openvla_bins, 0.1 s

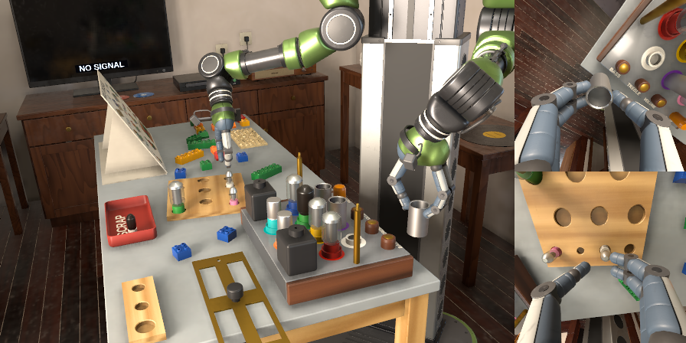R -82 -34 1346, 6 93 37, -20 -35 91, 28, tips 0 -23 145, 12 22 146, -12 22 147. L 302 63 943, 5 92 38, -78 -20 59, 28, tips 0 23 145, 12 -22 146, -12 -22 146. Base. Camera 570, -6 -92 -38

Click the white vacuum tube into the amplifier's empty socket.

128 128 128 128 128 128 56 128 128 128 128 128 128 128 128 128 128 128 128 128 128 128 25 128 128 128 128 128 128 128 128 128 128 128 128
